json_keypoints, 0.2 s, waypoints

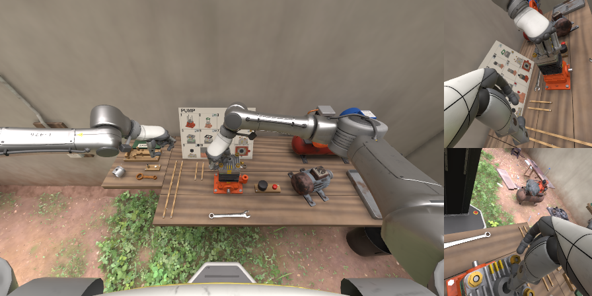R 530 6 220, 8 -8 -99, -63 77 -11, 11, tips 17 32 122, 18 70 124, 7 47 80, -11 43 71. L 549 235 278, 0 0 -100, -62 79 0, 13, tips 16 -30 122, 18 -72 123, 7 -47 80, -11 -43 71. Base. Head 0 49. Camera 135 1 781, 66 0 -75, 0 -100 0
{"right": {"points": [520.8, 15.9, 338.9, 539.7, -5.8, 221.4, 520.4, 17.9, 217.9], "thumb": [16.6, 31.7, 122.0], "index": [18.2, 69.8, 123.7], "middle": [7.1, 47.3, 79.5], "ring": [-10.8, 43.2, 71.0]}, "left": {"points": [549.2, 234.9, 397.9, 539.2, 248.2, 277.9, 559.7, 221.9, 278.0], "thumb": [16.4, -30.2, 121.8], "index": [17.6, -72.3, 123.4], "middle": [7.0, -47.2, 79.9], "ring": [-10.6, -43.4, 71.4]}, "base": [0.0, 0.0, 0.000], "head": [0.001, 0.850]}

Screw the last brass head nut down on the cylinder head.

{"right": {"points": [520.9, 17.7, 337.8, 543.5, 2.4, 219.9, 515.0, 13.5, 217.0], "thumb": [16.8, 31.8, 122.0], "index": [18.9, 70.0, 123.4], "middle": [7.1, 47.4, 79.7], "ring": [-10.8, 43.1, 71.1]}, "left": {"points": [549.1, 235.0, 398.0, 539.0, 248.4, 277.9, 559.8, 221.7, 278.0], "thumb": [16.2, -29.5, 121.8], "index": [17.2, -72.0, 123.3], "middle": [6.2, -47.5, 80.4], "ring": [-10.6, -43.4, 71.5]}, "base": [0.0, -0.1, 0.000]}
